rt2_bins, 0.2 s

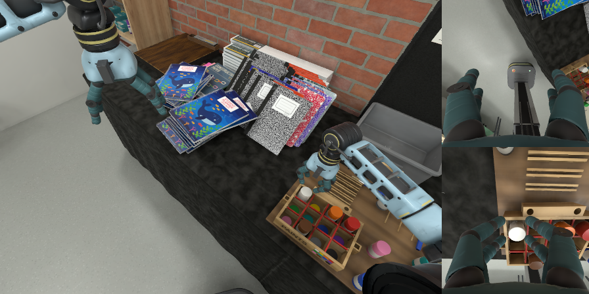R 404 -388 103, 0 0 -100, -81 -59 0, 31, tips 19 -23 131, 19 24 131, -19 24 131, -19 -24 131. L 502 97 427, 0 0 -100, 0 -100 0, 112, tips 19 66 131, 19 -66 131, -19 -66 131, -19 66 131. Base. Camera 127 -17 718, 62 -14 -78, -21 -98 0

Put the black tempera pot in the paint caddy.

0 153 101 128 128 128 128 185 128 128 128 128 128 128 128 128 128 128 128 128 128 128 128 128 128 128 0 128 128 128 128 128 128 128 128 128 128 128 128 128 128 128
